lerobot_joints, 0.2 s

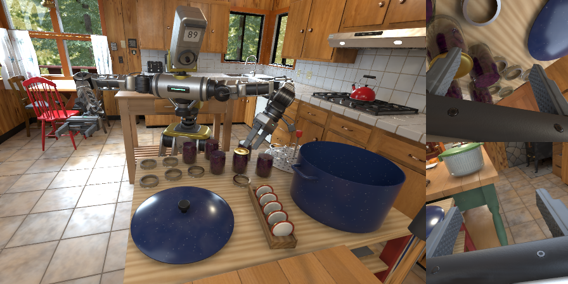R joints 99 75 -122 122 -38 -36 -56, 535 -258 179, 96 29 -4, 29 -96 0, 88. L joints -11 99 13 99 -56 73 66, 411 386 159, 22 -45 -87, 80 -42 42, 82. Torso joints 396. Base. Camera 1146 347 482, -90 -13 -41, -17 98 5
{"right_j1.pos": 98.6, "right_j2.pos": 75.1, "right_j3.pos": -121.6, "right_j4.pos": 122.0, "right_j5.pos": -38.1, "right_j6.pos": -35.8, "right_j7.pos": -56.4, "right_grip.pos": 80, "left_j1.pos": -11.5, "left_j2.pos": 99.0, "left_j3.pos": 13.3, "left_j4.pos": 99.1, "left_j5.pos": -56.4, "left_j6.pos": 72.7, "left_j7.pos": 65.8, "left_grip.pos": 74, "t1.pos": 396.2, "forward.pos": 0.0, "left.pos": 0.0, "turn_left.pos": 0.0}

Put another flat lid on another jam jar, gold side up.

{"right_j1.pos": 98.6, "right_j2.pos": 75.1, "right_j3.pos": -121.6, "right_j4.pos": 122.0, "right_j5.pos": -38.1, "right_j6.pos": -35.8, "right_j7.pos": -56.4, "right_grip.pos": 80, "left_j1.pos": -12.5, "left_j2.pos": 102.0, "left_j3.pos": 16.2, "left_j4.pos": 103.7, "left_j5.pos": -73.0, "left_j6.pos": 63.8, "left_j7.pos": 57.6, "left_grip.pos": 74, "t1.pos": 396.4, "forward.pos": 0.0, "left.pos": 0.0, "turn_left.pos": 0.0}
